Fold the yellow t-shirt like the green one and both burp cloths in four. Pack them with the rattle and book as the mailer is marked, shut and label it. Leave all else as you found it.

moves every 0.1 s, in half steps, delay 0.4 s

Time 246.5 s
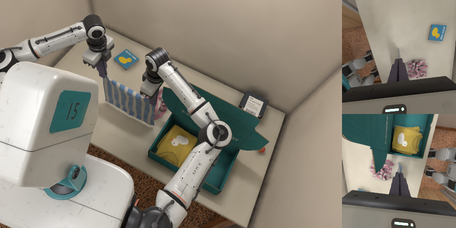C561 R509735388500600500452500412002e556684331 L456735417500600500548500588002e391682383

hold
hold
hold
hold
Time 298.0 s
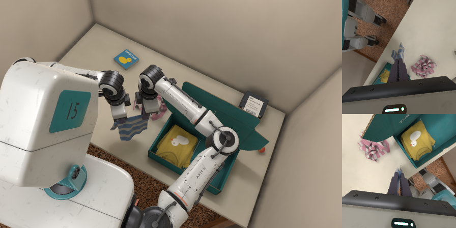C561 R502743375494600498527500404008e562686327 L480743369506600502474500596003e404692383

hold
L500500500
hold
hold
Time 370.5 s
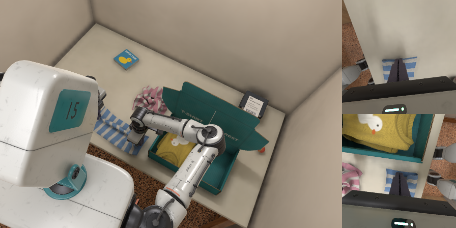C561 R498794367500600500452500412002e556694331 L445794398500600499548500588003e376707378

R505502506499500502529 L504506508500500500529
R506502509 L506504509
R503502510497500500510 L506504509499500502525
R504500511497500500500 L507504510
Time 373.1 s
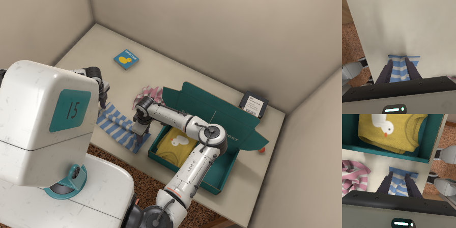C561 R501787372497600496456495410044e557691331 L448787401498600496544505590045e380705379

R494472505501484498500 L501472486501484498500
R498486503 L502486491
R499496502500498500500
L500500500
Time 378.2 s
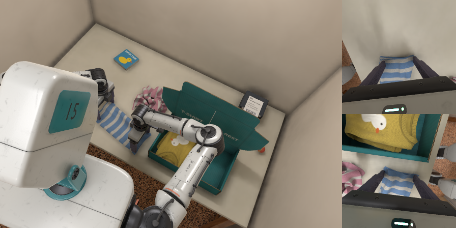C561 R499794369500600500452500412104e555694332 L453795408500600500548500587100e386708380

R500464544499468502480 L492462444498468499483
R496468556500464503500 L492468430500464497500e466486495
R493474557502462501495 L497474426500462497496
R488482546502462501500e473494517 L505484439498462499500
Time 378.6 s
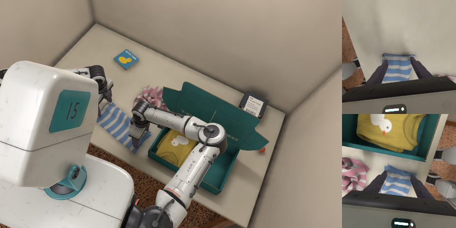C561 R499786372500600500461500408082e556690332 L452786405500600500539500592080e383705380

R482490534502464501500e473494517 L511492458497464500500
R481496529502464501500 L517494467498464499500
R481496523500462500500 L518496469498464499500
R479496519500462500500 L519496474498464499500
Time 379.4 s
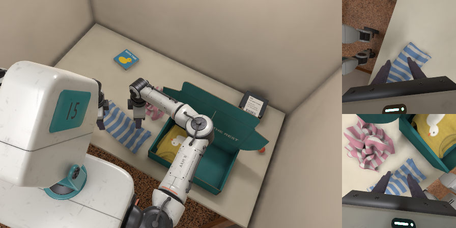C561 R493779389498600499518499402060e545690338 L456779383503600500483500599060e379704379

R479506512502464501500 L518504489500464500500
R478510509502464501500e474504508 L519508491500464500500e523506502
R480516507500462500500 L519516491500462500500e522508501
R480520507500462500500 L518522493500462500500
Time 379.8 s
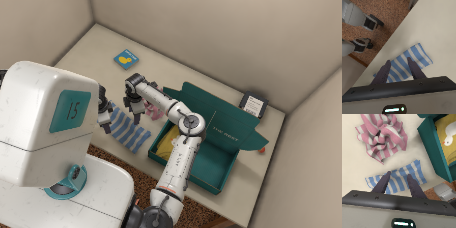C561 R488779393497600498544499410060e539692340 L460779379503600501456500590060e383706380

R479524505500466500500 L518524496500466500500
R485522504503472500500 L514522498500472500500
R489516502503480500500 L510516497500480500500
R494508501500490500500 L506508499500490500500
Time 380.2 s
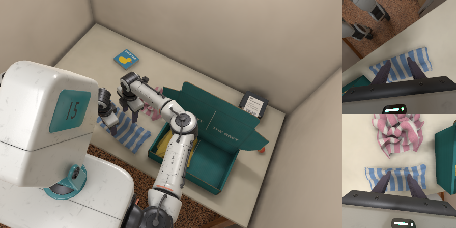C561 R484781394497600497566500425060e534693342 L464781377502600502435500576060e387708380

hold
hold
hold
R498520499 L500520500
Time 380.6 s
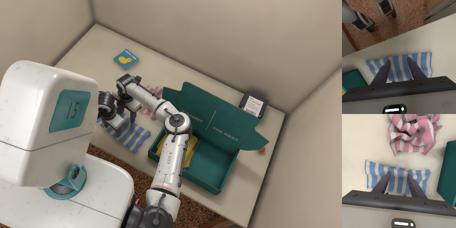C561 R481785395498600497579500438060e530697342 L467786377502600503421500562060e391711379

R498538499 L498538499
R500540500 L500540500
R500532500 L500532503
R500524500 L500522500
R498516499 L500514500
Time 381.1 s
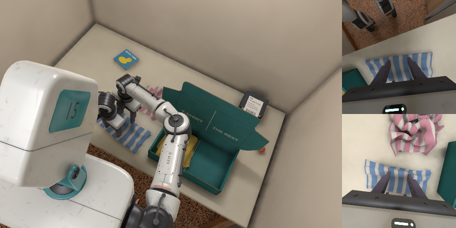C561 R480788395498600497579500439060e528700342 L467789377502600503421500561060e391714379

L500508500
hold
hold
R501508498499500502490 L500506500500500500490
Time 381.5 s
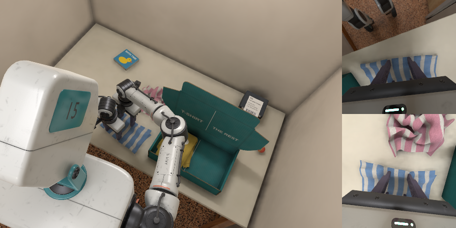C561 R480794395498600497579500439060e527703342 L467795377502600503421500561060e391716378

hold
hold
hold
hold
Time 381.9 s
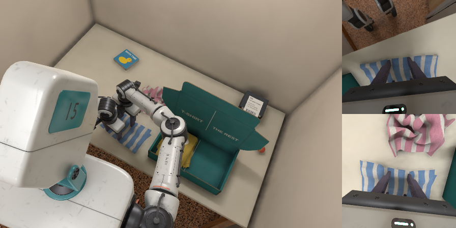C561 R481794395498600498579500439060e528703342 L467795377502600503421500562060e391716378

hold
R500508500498498499492 L498506499500500500492
hold
hold
hold
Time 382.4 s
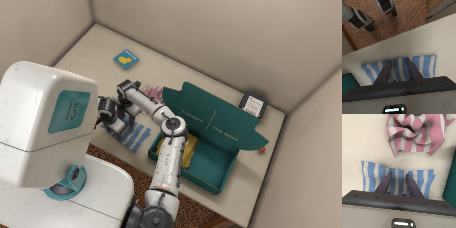C561 R481794395497600498579500439050e528703342 L467795377502600503421500562050e391716378

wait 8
L497508500
hold
hold
hold
hold
hold
hold
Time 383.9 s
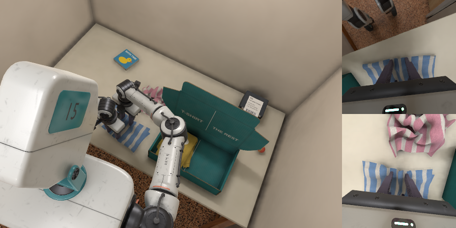C561 R480794395498600497579500439042e527703342 L467795377503600503421500562042e391716378

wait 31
R500510497500500500490 L497508500499500502490
hold
hold
R501508498497500500500
hold
hold
R501510498499500502492 L497508500500500500492
hold
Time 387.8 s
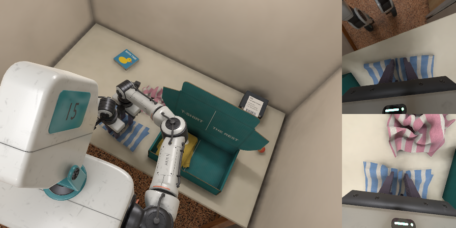C561 R480794395498600498579500439032e527703342 L467795377502600503421500562032e391716378

R501508498498500499497 L498508499499500502497
hold
R501510498498500499493 L498506499500500500493
hold
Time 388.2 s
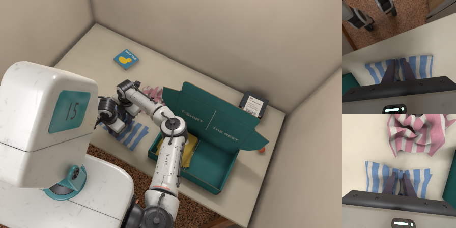C561 R480794395497600498579501439025e528703342 L467795377503600503421500562025e391716378

hold
R501508498499500502497
hold
R502510497
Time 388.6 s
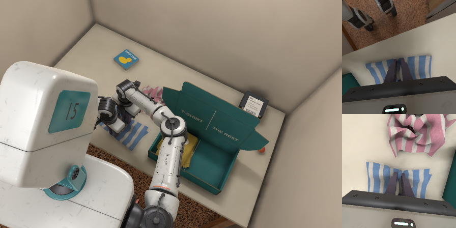C561 R480794395498600498579500439016e527703342 L467795377503600503421500562015e391716378

hold
hold
R500502500500500500500 L500500500500500500500
hold
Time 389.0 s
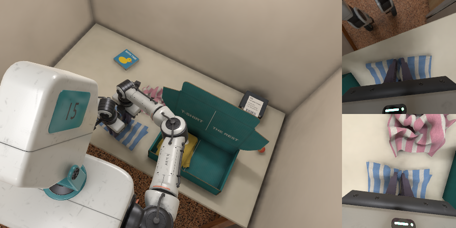C561 R480794395497600498579501439014e528703342 L467795377503600503421500562015e391716378

hold
R500502500 L499502502
hold
L500502500
R500502500500500500495 L500502500500500500492
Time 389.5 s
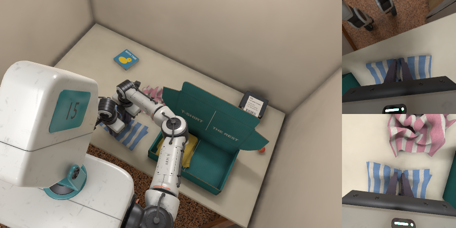C561 R480794395497600498579501439013e528703342 L467795377503600503421500562015e391716378

hold
R502504501500500500495 L500504500
hold
R500504500500500500497
L500502500500500500503
R500504500499500502503
hold
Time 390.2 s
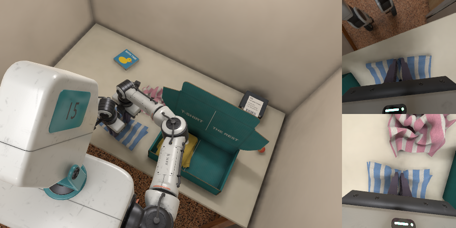C561 R480794395497600498580501439008e528703342 L467795377503600504421500561005e391716378

hold
hold
R500500500 L500500500
hold
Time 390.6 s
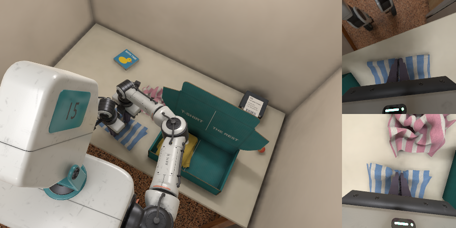C561 R480794395497600498580501439005e528703342 L467795377503600504421500562005e391716378

hold
hold
hold
hold
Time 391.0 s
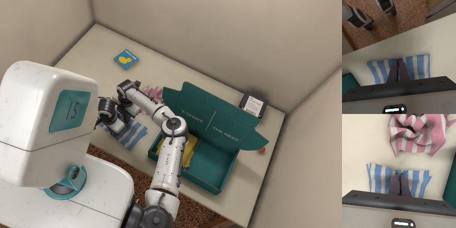C561 R480794395497600498580501439006e528703342 L467795377503600504421500562005e391716378

hold
hold
R500500500
R500498500 L500498500
hold
hold
R500498500 L500498500
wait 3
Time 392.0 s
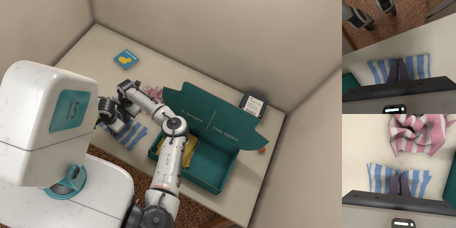C561 R480794395497600498580501439006e528702342 L467794377503600504421500562005e391716378

R502496501 L500494500
R500488500 L500488500
R501480498 L499480502
R501478498498500499500 L498474499
R501476498 L498472499
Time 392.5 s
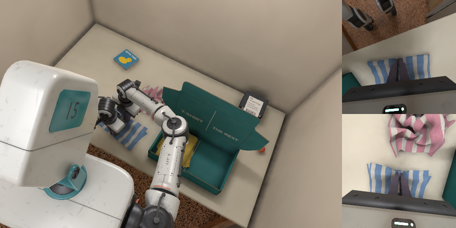C561 R480793395497600498580501439006e528702342 L467794377503600504421500562005e391716378

R498474499 L498474499499500502500
R500480500 L498480499
R500486500498502499500 L500484500
hold
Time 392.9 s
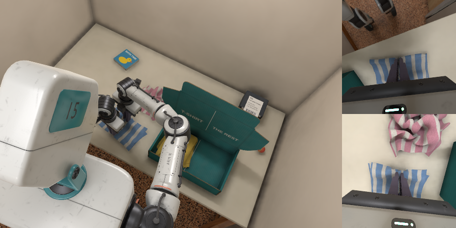C561 R480789395497600497579501439006e530699342 L467789377503600504421500562005e390714379

hold
hold
R501500498500500500495 L501500498500498500495
hold
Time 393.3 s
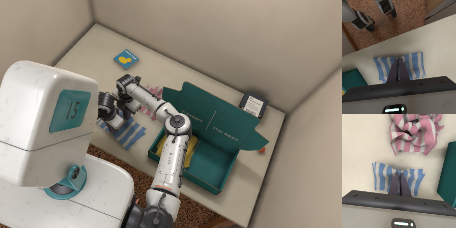C561 R481785395498600497579500439006e530698342 L466785377502600503421500562005e390712379

hold
hold
hold
hold
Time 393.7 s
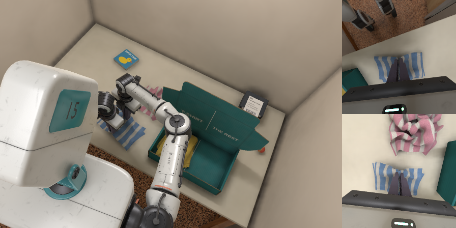C561 R481785395498600497579500439006e530698342 L466785377502600503421500561005e390712379

hold
hold
hold
hold
hold
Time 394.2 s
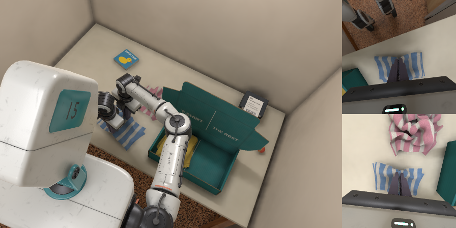C561 R481785395498600497579500439004e530698342 L466785377502600503421500561003e390712379

hold
hold
R500498500 L500498500
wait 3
R500486500 L500486500500502500500
R500470500 L500470500
R500452500500502500500 L500454500500502500500
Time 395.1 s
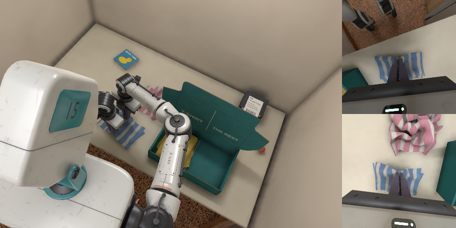C561 R481785395498600497579500439004e530698342 L466785376502600503421500561003e390712379

R501442498e510464500 L500442500500502500500
R504440498500504500500e510458500 L500440500500502500500
R505444496499504502500 L501442498500504500500
R505446496499508502500 L502446497500508500500
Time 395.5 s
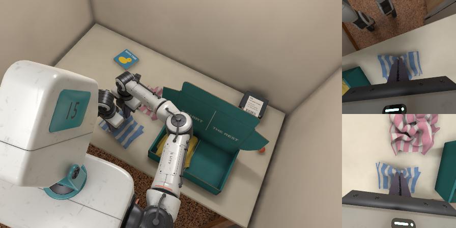C561 R481780395498600497579500438004e531696342 L466780376502600503421500562003e390711380

R506450495500514500500 L504450498500514500500
R513452489498522499500 L507452498500522500500
R519454484497528500500 L510454493500530500500
R527456477500532500500 L516456489500532500500
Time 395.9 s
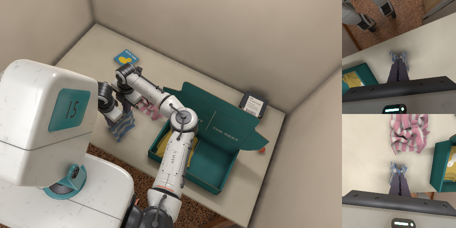C561 R481767394497600497577500436004e533688342 L467767376503600504423500564003e390704381

R531458471500532500500 L521458488499532502500
R539460464500532500500e549468474 L524460488499532502500
R542462459497532500500e554468468 L528464486500532500500e531474505
R546464454497532500500e558476461 L530464483500532500500
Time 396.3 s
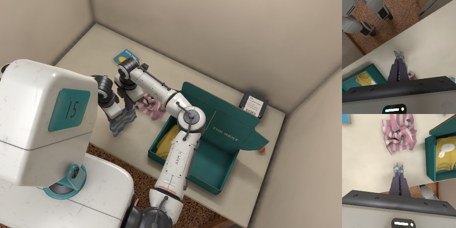C561 R485756391497600497564500423003e538682340 L468756375504600503436500577003e392699382

R549468454500530500500e558478458 L530466483500530500500
R542476459498524499500e547482463 L528476486500524500500
R531484471497518500500e528486476 L521484488501518498500
R515492486498510499500e515494486 L509492494501510498500
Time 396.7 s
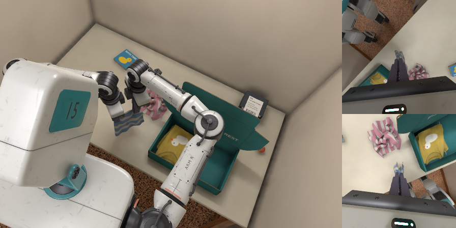C561 R493747383496600498543500410003e550676334 L474747372504600502457500590003e398694383

hold
hold
hold
hold
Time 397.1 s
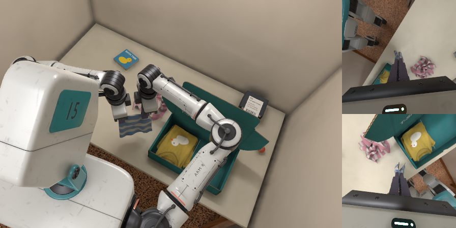C561 R502743375496600499527500404003e560671326 L480742369504600502473499596003e404690383

hold
hold
hold
hold
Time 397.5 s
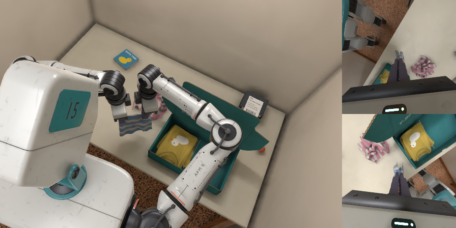C561 R502742375496600499527500404003e560671326 L480742369505600502473500596003e404690383

hold
hold
hold
hold
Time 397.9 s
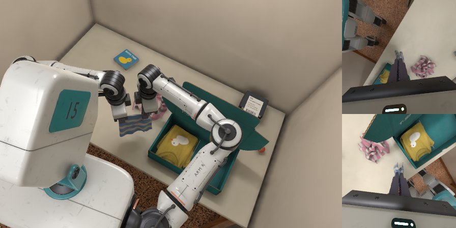C561 R502742375496600499527500404003e560671326 L479742369505600502473499596003e404690383

hold
hold
hold
hold
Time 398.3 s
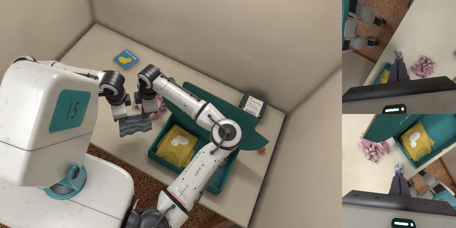C561 R502742375496600499527500404003e560671326 L479742369505600502473499596003e404690383

hold
hold
B500500495
B500500486
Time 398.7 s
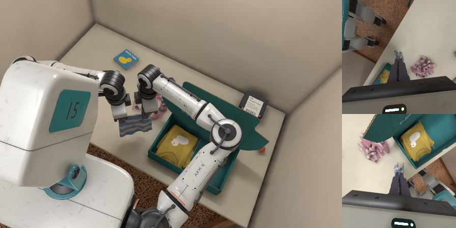C561 R502742375496600499527500404003e560671326 L479742369505600502473499596003e404690383

B500500474
R503500500 L503500500499502502500 B500500462
B500500452
B500500443
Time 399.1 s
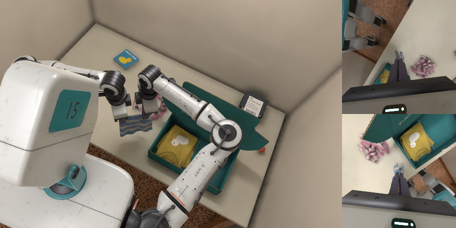C561 R503742375496600499526500403003e561671325 L480742369505600502474500597003e405690383

R501500498 B500500436
R501500498500502500500 L501500498 B500500431
R501500498 B500500427
B500500425
